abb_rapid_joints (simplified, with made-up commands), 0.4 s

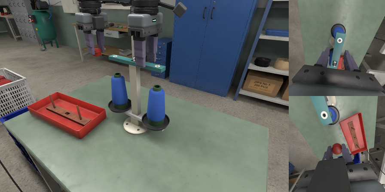R joints 13 -4 -2 86 -34 -100 -37, 490 -165 1019, 0 -4 -100, 96 -28 1, 32. L joints 22 -8 -14 72 -22 -96 -61, 527 59 1023, 0 0 -100, 99 -16 0, 46. Torso joints 683. Base. Camera 929 255 1171, -76 -38 -52, -45 90 -1
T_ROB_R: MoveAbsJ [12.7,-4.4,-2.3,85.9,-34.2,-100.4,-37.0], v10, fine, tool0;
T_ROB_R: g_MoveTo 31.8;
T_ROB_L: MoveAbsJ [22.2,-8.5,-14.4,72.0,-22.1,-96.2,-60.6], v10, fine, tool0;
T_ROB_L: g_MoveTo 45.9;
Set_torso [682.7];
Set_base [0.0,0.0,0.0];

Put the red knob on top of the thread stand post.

T_ROB_R: MoveAbsJ [20.6,-1.2,-22.6,81.2,-39.4,-105.9,-37.3], v300, fine, tool0;
T_ROB_R: g_MoveTo 22.1;
T_ROB_L: MoveAbsJ [20.6,-6.5,-5.2,77.8,-25.8,-100.2,-66.5], v200, fine, tool0;
Set_base [0.1,0.0,0.0];
